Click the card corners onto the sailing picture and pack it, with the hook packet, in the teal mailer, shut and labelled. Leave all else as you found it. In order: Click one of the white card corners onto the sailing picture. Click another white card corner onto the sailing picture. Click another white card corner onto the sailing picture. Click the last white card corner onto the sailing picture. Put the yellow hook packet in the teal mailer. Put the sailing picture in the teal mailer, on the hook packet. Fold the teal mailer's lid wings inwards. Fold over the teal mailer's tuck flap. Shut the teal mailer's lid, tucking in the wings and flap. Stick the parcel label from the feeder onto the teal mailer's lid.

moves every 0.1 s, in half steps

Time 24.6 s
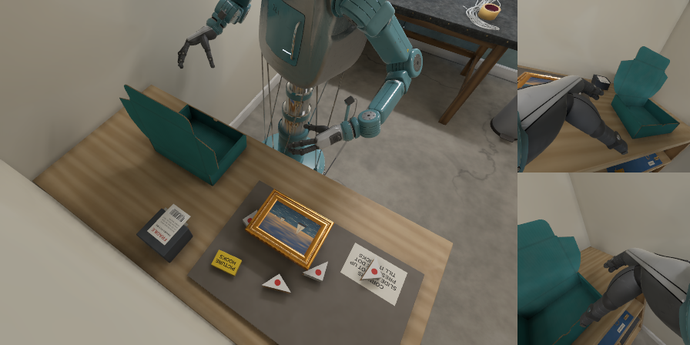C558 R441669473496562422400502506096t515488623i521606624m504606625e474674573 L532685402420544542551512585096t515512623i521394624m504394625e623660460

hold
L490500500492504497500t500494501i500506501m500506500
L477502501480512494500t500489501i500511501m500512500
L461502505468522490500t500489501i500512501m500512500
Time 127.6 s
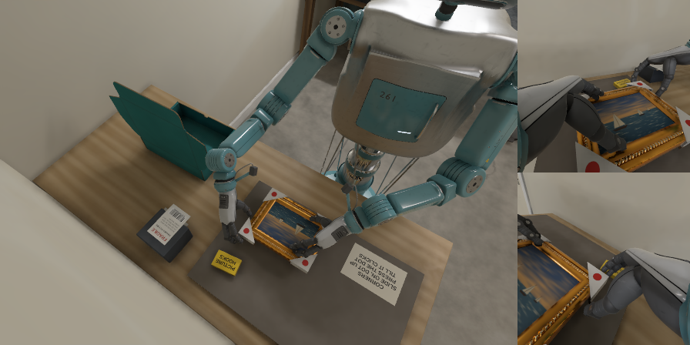C558 R486708332541590483468497405076t515501624i521592626m504592626e510674423 L532703325441574532555507583096t515508623i521396625m504394625e642675357

R509500516
R516500516 Lt498499500
R517502511
R516502508
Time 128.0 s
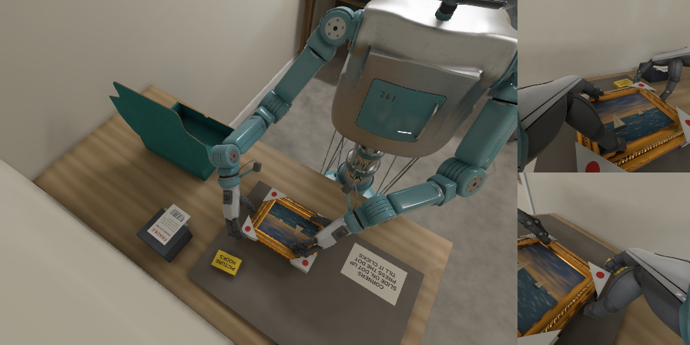C558 R490708335541590483468497405076t515501624i521592626m504592626e511676427 L532703325441574532555508583096t515508623i521396625m504394625e642675357

R514500507
R511500505
R508500503 Lm498498500
R504498498
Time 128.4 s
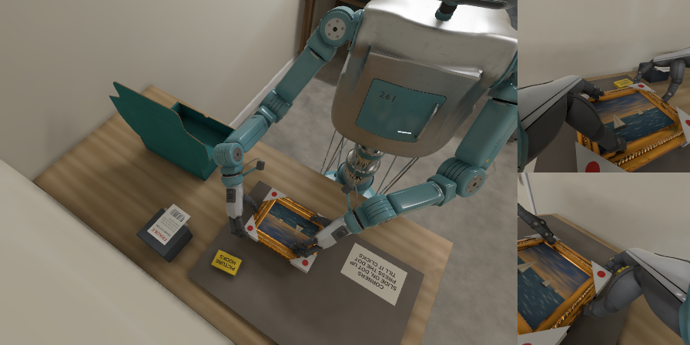C558 R492707336541590483467497405077t515501624i521595625m504592626e512678429 L532703325441574532555508583096t515508623i521396625m504394625e642675356

R498490492i500497500
R495468489507498497500
R498448496516498494500i500497500 Lm499498500
R515460513513500495500i500499500
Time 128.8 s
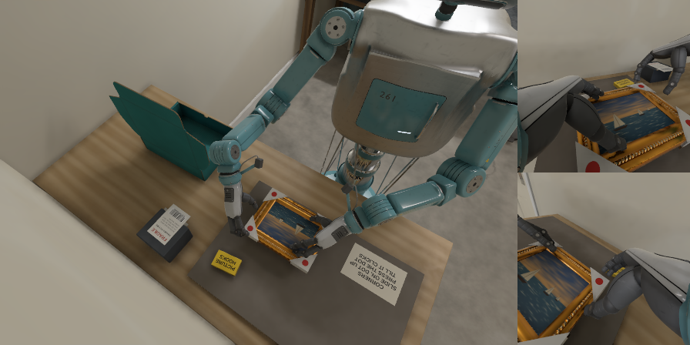C558 R492700335544589489468504405076t515501624i521591625m504592626e510674426 L532703325441574532555508583096t516508623i521396625m504393625e642675357

R533484530
R530506527i500501500 Lm498499500
R512512511
R503514499
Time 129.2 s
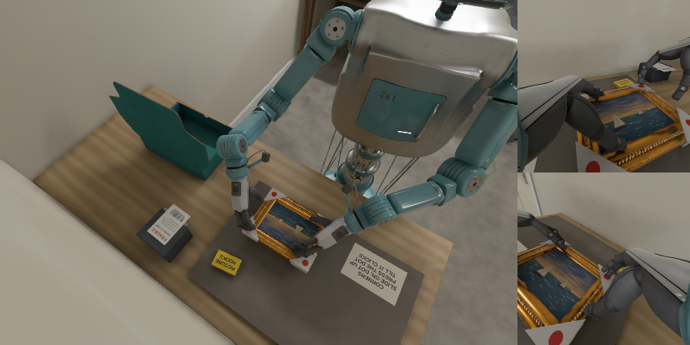C558 R497701340544589490468505405076t515501624i521592625m504592626e511677430 L532703325441574532555507583096t516508623i521396625m504393625e642675357

R502512497
R504508498 Lm498500500
R506510499
hold
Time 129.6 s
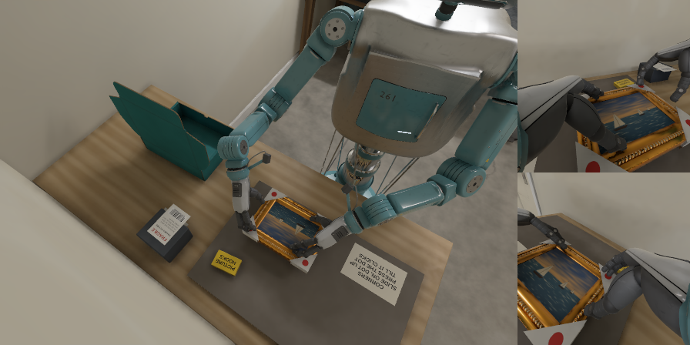C558 R497701339544589489468504405076t515501624i521592625m505592625e512677430 L532703325441574532555507583096t516508622i521396625m504393625e642675357

R504512501
Rm499500500 Lm498501500
R503512499
Rm499500501
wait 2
Lm498502500
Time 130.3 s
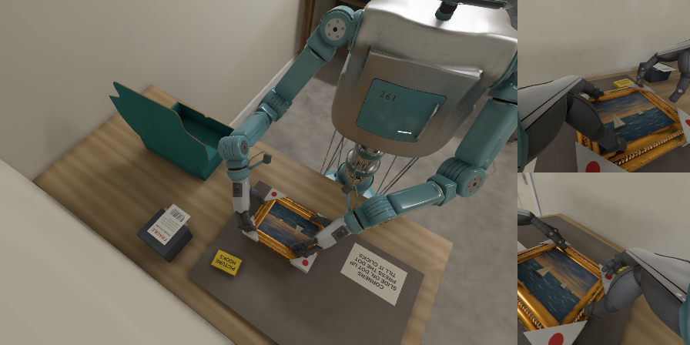C558 R497702339543589488468503405076t515501624i521592625m504592625e512678430 L532703325441574532555507583096t516508622i521396625m504393625e642675356

Rm499501501
hold
hold
Rm499502502
hold
Rm498502502
Lm499503500
hold
Rm499503501 Lm499503501
hold
hold
hold
hold
Rm499503500
hold
Rm499504500
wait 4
Rm499503501
hold
Lt497499500
hold
Rm500503502 Lm499502501
hold
hold
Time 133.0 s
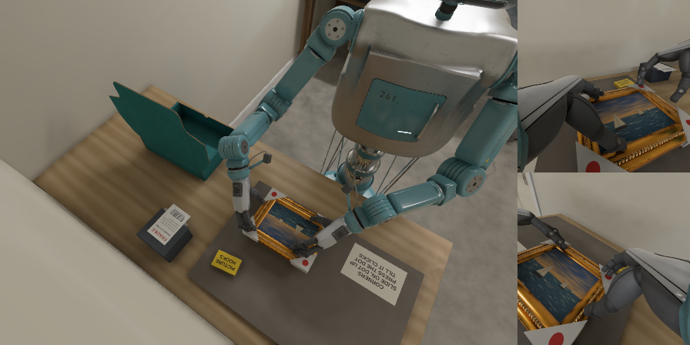C558 R497701339543589488468503405076t515501624i521592625m504592625e512678431 L532703325441574532555508583096t516508622i521396625m504394625e642675357

R502496501t500501500i500499500m499503501 L500492500
R502474501 L500470500
R497430501m499501500 L498428499t499501501m500501500e502484479
R493390503m500498499 L500398500t501504501m501499500
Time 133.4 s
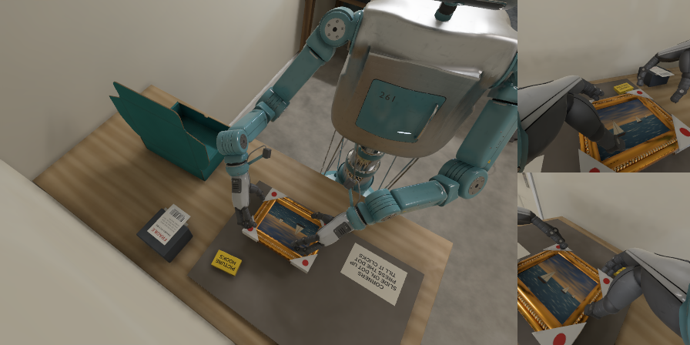C558 R497692339544589490468505405076t515502624i521591625m503594626e510676429 L532694325441574532555507584096t513509623i521396625m503395626e642674355

R493374503m501497499e468462466 L500384500t502504500m501498499
R496378502e471458461 L500388500
R500398500 L500406500
R500424500 L500432500
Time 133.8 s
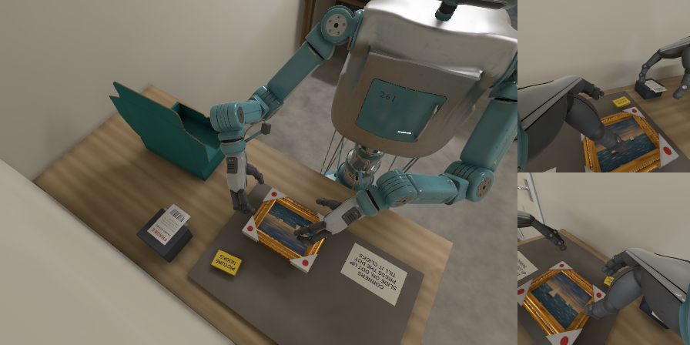C558 R496669340544589490468505405075t515502624i521591625m504592625e504668423 L532673325441574532555507584096t515512623i521396625m504393625e640668349

R500462500 L500464500
R500488500
hold
hold
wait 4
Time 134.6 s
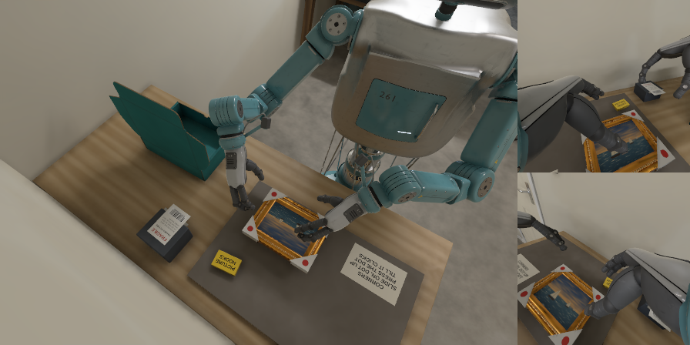C558 R496666340544589490468505405075t515502624i521591625m504592625e502666421 L532670325441574532555507583096t515512623i521396625m504393625e639666348

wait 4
R501506498 L500506500
R501520498502500501500e489514505 L498518499e490528510
R500538500e482530509 L498538499e484554516
R498552499e480542511 L498554499e485568519
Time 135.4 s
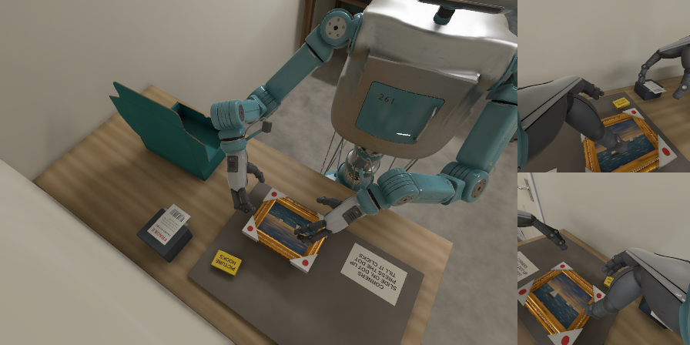C558 R497670340544590491468506405075t515502624i521591625m504592625e501669422 L532674325441574532555507583096t515512623i521396625m504393625e637671350

R498556499e484542513 L498554499e487566520
R500552500e487540513 L502550501e489562517
R499542502e486538510 L502544501e488556514
R500534500e483532508 L500536500e486552510
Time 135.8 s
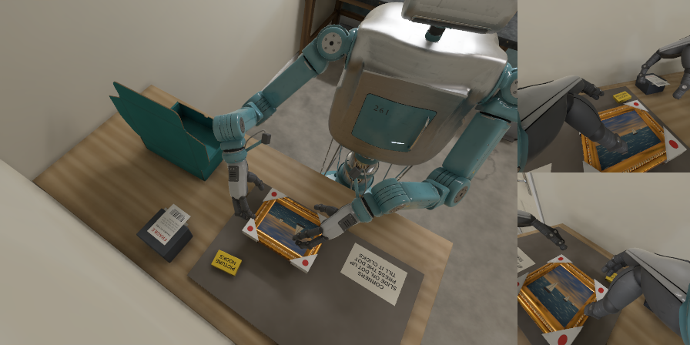C558 R496680340544590491468506405075t515502624i521591625m504592625e498677425 L532683325441574532555507583096t515512623i521396625m504393625e635684353

R500522500e479526505 L500522500e483546508
Re484510506 Le486526507
hold
hold
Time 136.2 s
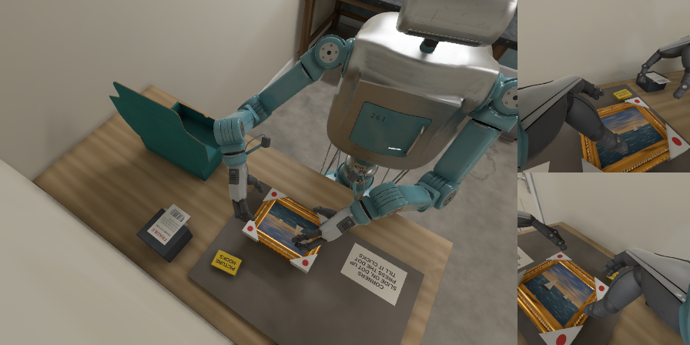C558 R496683340544590491468506405075t515502624i521591625m504592625e495680426 L532687325441574532555507583096t515512623i521396625m504393625e632690355

R502502501 L500502500
hold
hold
hold
hold
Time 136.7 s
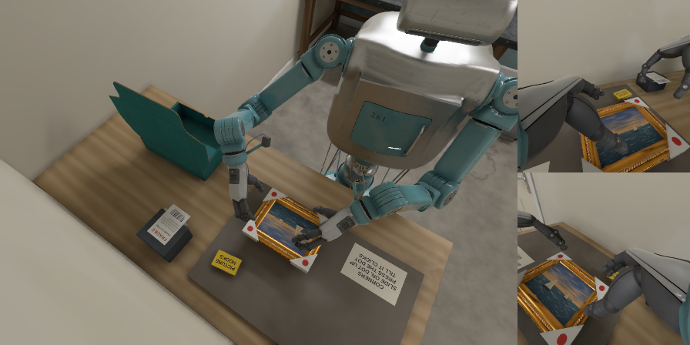C558 R496683340544589491468506405075t515502624i521591625m504592625e495680426 L532687325441574532555507583096t515512623i521396625m504393625e632690355

hold
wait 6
R489512480504502512500
R476524460508502527500
R464534439511502541500
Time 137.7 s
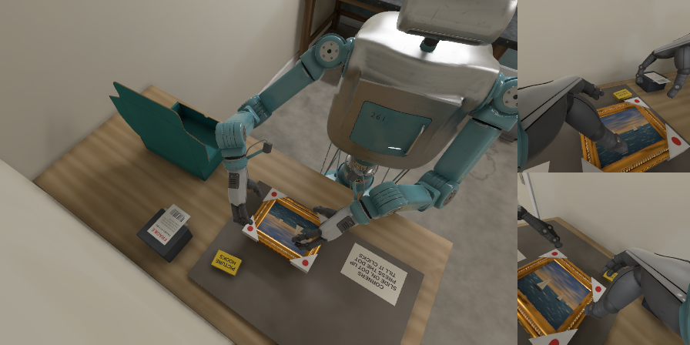C558 R494686336536593493467506406075t515502624i521591625m504592625e495679422 L532687325441574532555507583096t515512623i521396625m504393625e632690355

R457540428514504551500
R455544424515506556500
R455546421514506558500
R455550421514504558500
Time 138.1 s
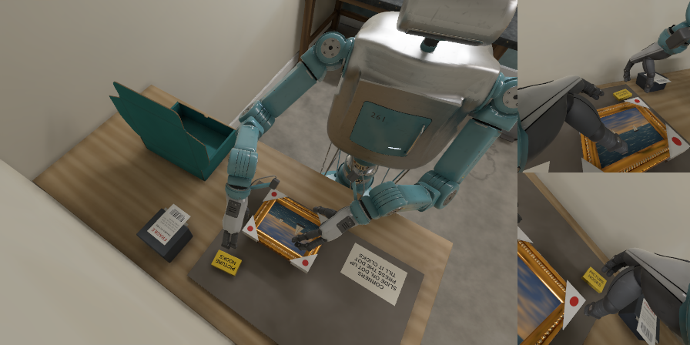C558 R483695321499600503462503407075t515502624i521591625m504592625e497673409 L532687325441574532555507583096t515512623i521396625m504393625e632690355

R456552422513504555500
R465554438512504547500
R474554456508502534500
R487546477
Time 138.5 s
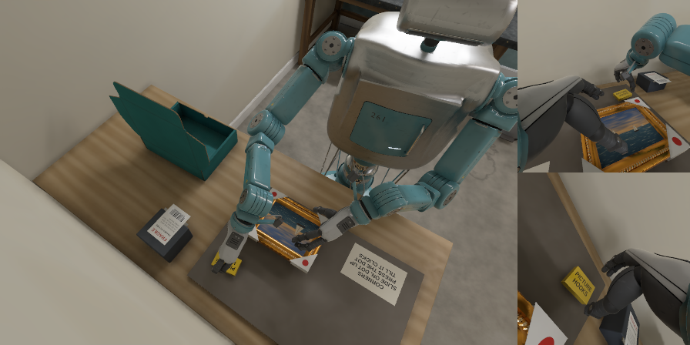C558 R474705309468594513460498408075t515502624i521591625m504592625e505671397 L532687325441574532555507583096t515512623i521396625m504393625e632690355

R496536492500500507500
R500520500
hold
hold
